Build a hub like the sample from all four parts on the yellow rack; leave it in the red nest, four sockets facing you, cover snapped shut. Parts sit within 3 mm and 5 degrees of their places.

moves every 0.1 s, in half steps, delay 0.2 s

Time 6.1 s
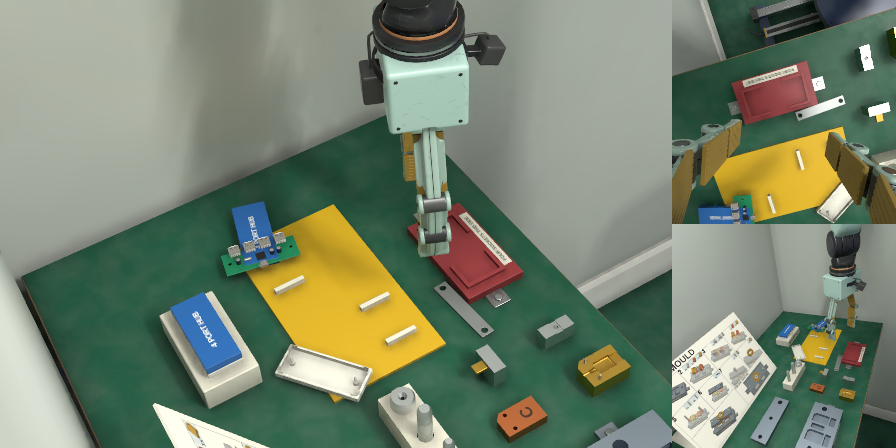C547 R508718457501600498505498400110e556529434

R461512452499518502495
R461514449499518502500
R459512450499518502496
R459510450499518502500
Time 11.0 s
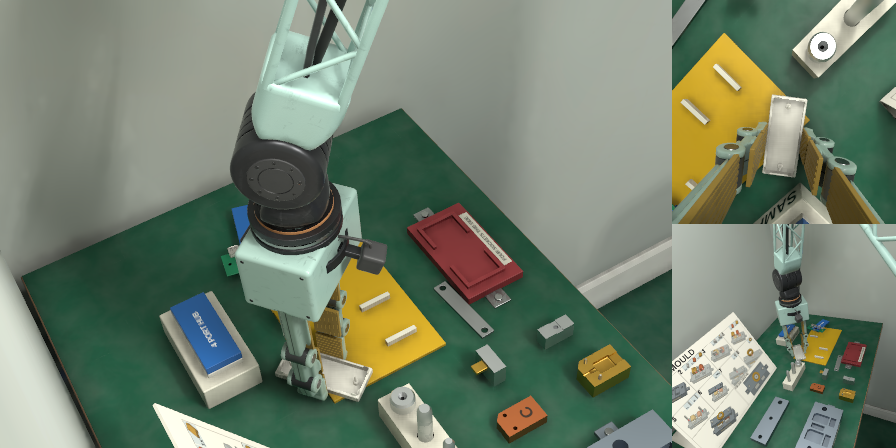C547 R477743422500600498460499408043e527551414

hold
R501506498
R501502498
R501492498497500500500
R501482498
R500470500
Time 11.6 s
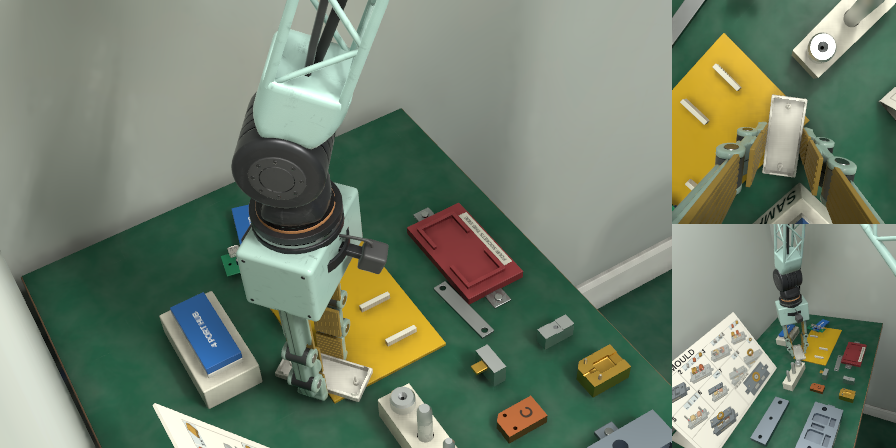C547 R478742421500600498460498408043e528551414

R500464500500502500500
R505458506500506500500
R512456514500510500500
R524466525498512499500
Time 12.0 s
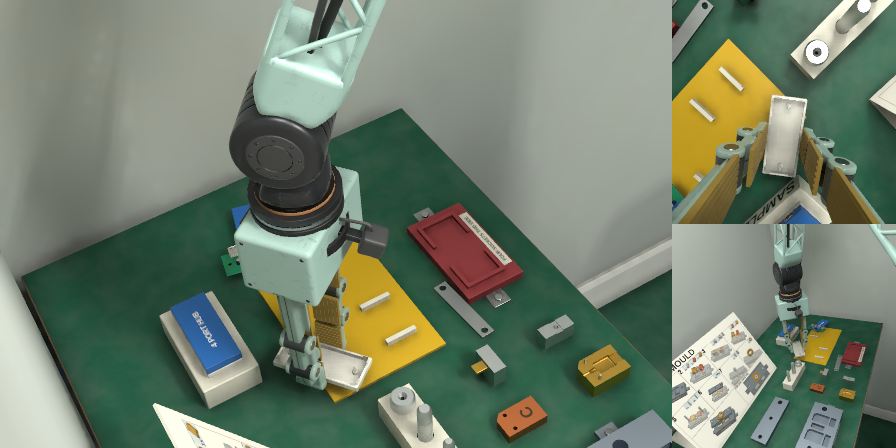C547 R478735422499600497458497409043e533545414

R535480533500514497500
R544492542500518497500
R547498547501520498500
R551502549501522498500
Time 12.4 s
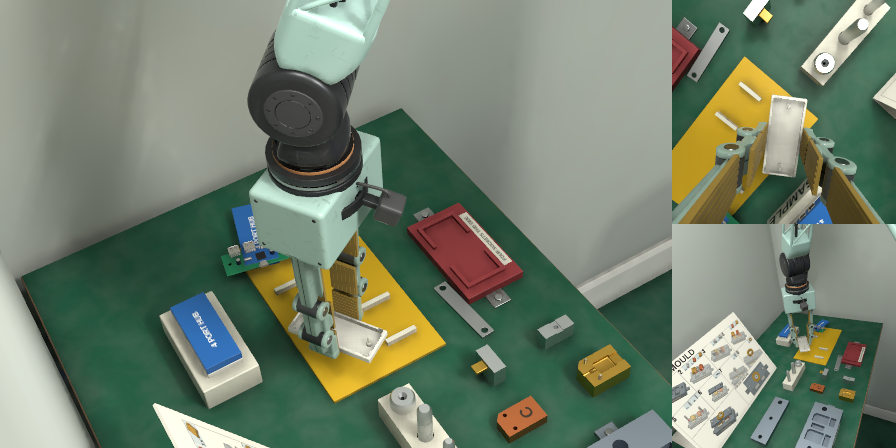C547 R485729429499600497448497415043e539540419

R554500552501524498500
R553498553501524498500
R551500552501524498500
R549502548502526497500
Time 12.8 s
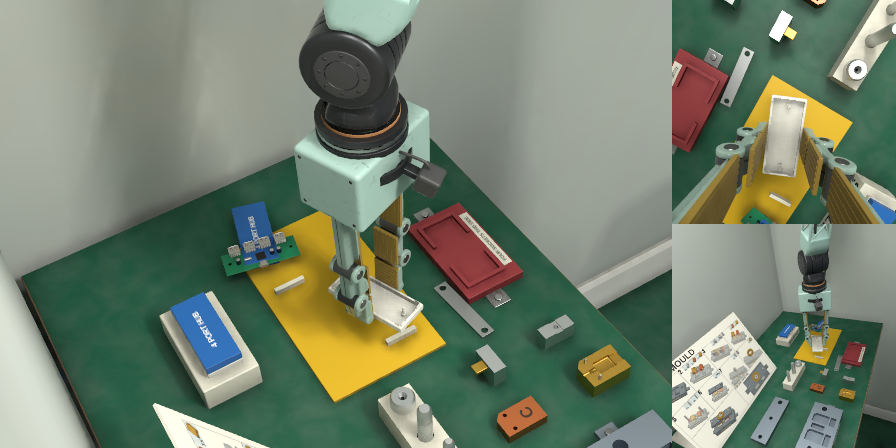C547 R496729440498600497434496425043e544537427

R550504547502524497500
R550502547502522497500
R550498547501522498500
R546498546501520498500
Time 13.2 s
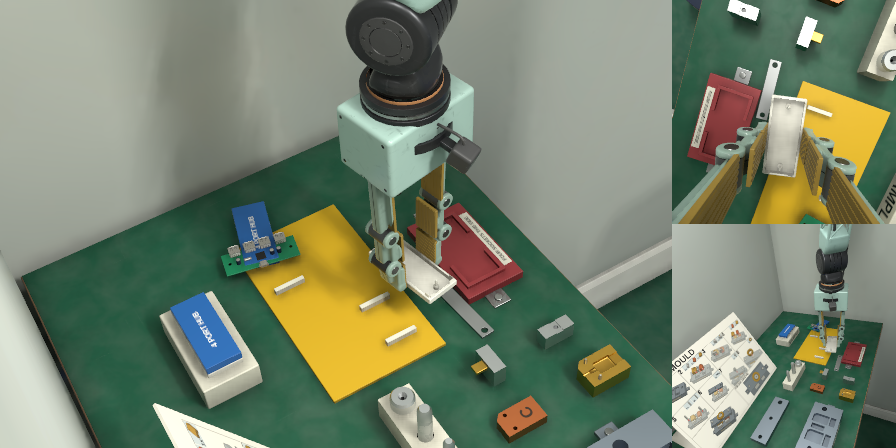C547 R507730450498600497421496438043e549535435

R541502545501516498500
R536506542501512498500
R534508538501510498500
R524518525
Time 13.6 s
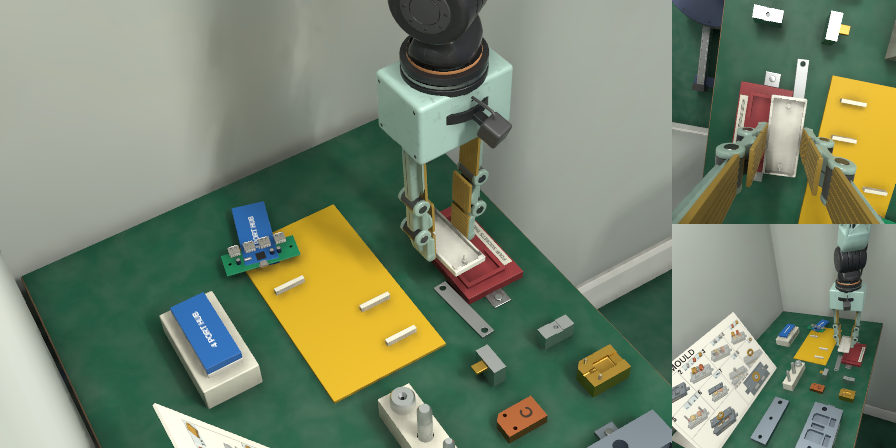C547 R516730460497600497414496449043e554534444

R512528514502502497500
R504528505
R500522500
R498516499
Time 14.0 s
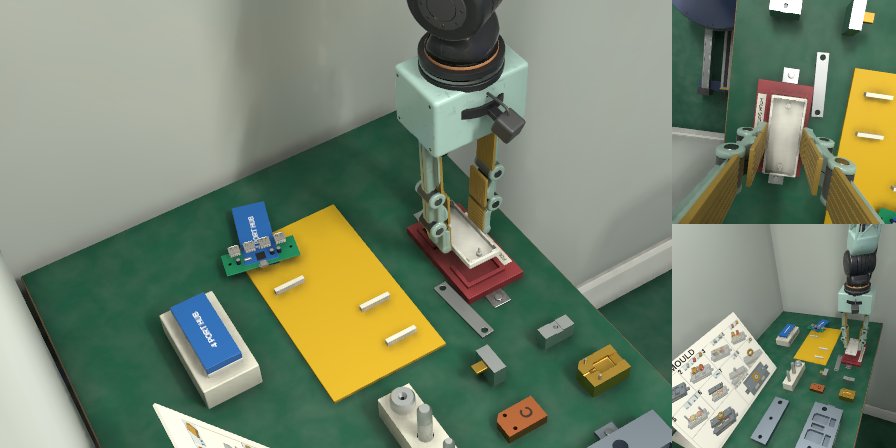C547 R519735464498600498412497452043e552538448

R498510499
R500504500
hold
hold
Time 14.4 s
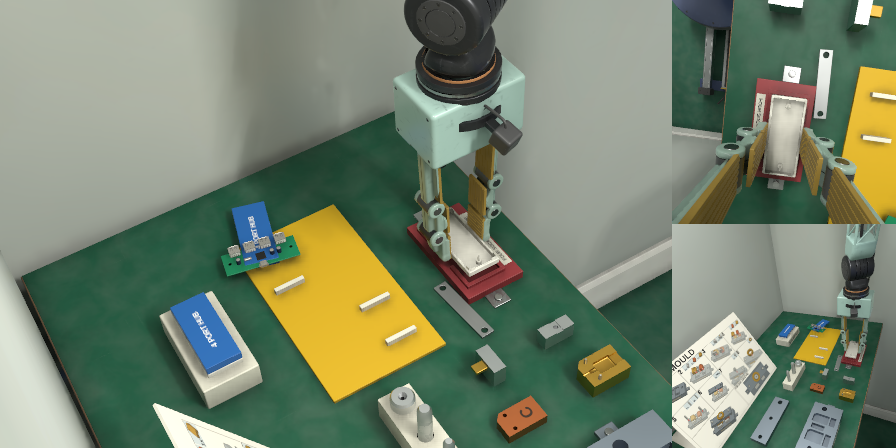C547 R519737464498600498413498452043e550540449

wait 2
R500502500
R500506500
R502508501500502500500
R502506501
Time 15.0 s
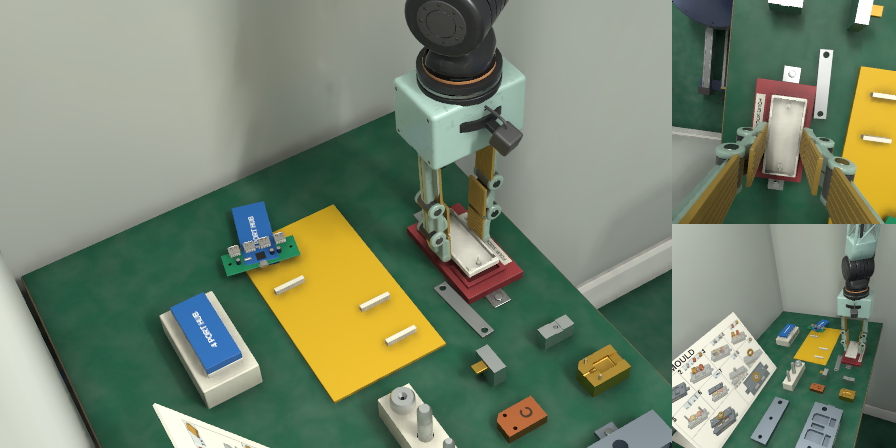C547 R519738464498600498413498452043e550540449

R502504501
hold
hold
hold
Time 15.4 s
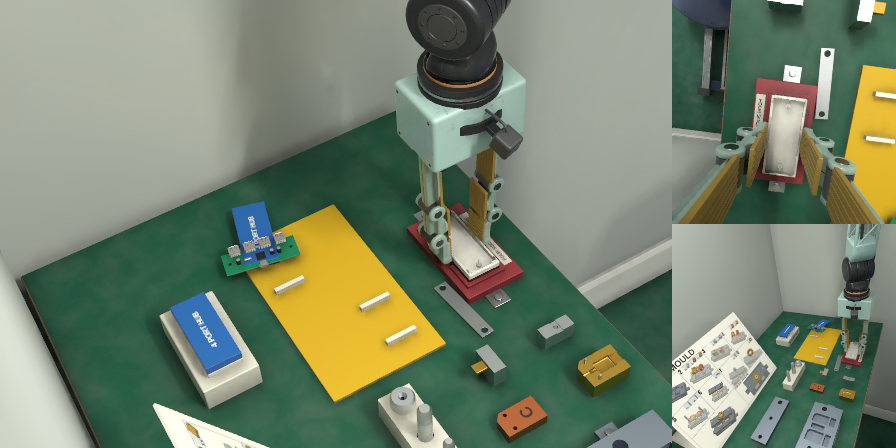C547 R519739464498600498412498452043e549541449

R500502500
R500504500
R497506500
R497506500
R500506500
hold
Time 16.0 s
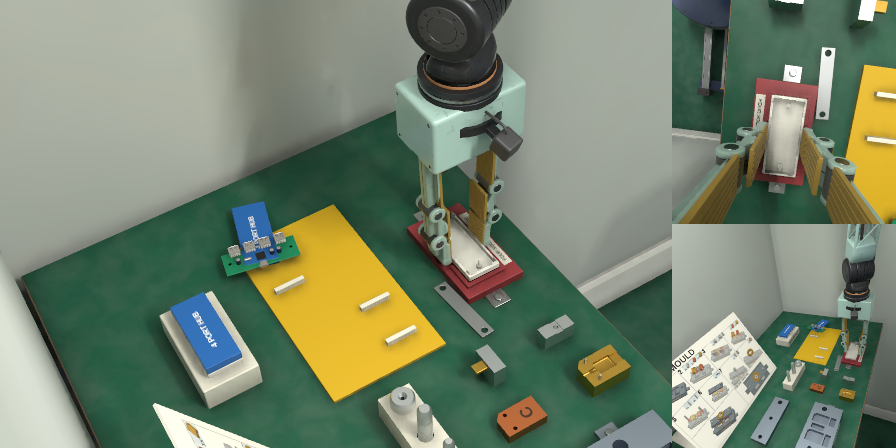C547 R519740464498600498412498452043e548542450

hold
R500500500
hold
hold
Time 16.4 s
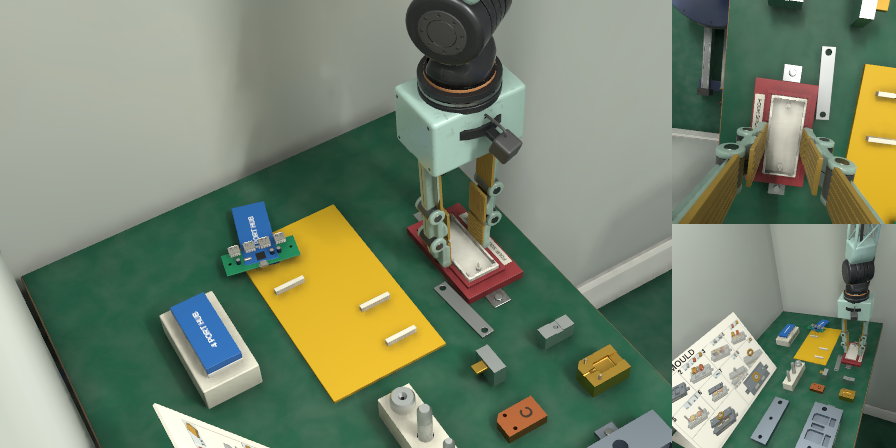C547 R519741464498600498412498452043e548542450

R500500500500500500515
R500500500500500500508
hold
hold
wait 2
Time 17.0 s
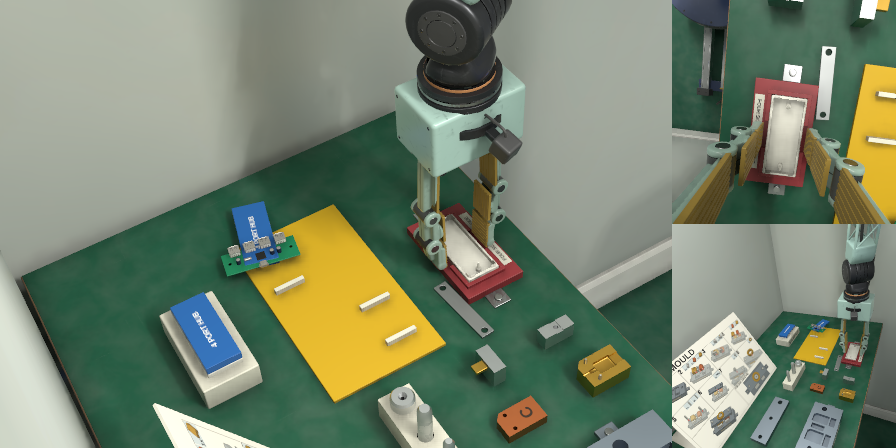C547 R519741464498600498412498452051e548542450

R500498500
R500492500
R500486500
R500478500
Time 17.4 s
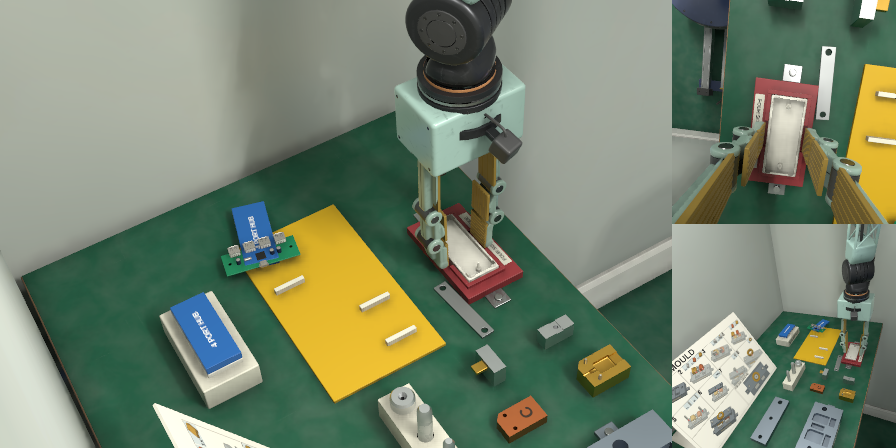C547 R519740464498600498412498452052e549541450

R501474498
R501476498
R500484500
R500492500
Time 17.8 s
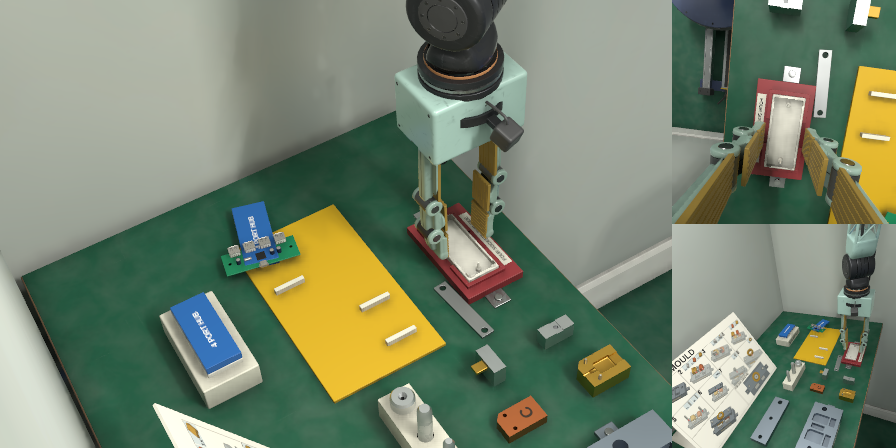C547 R519735464498600498412497452052e552537448

hold
hold
hold
R501500496
R501500488500498500503
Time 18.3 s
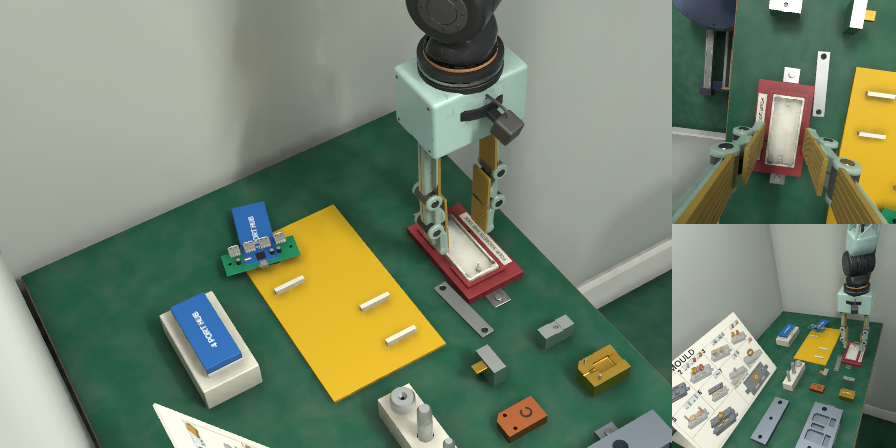C547 R519734464498600498412498452052e553537447

R502500477
R502500467500498500492
R504502458500496500500
R505502449500496500484
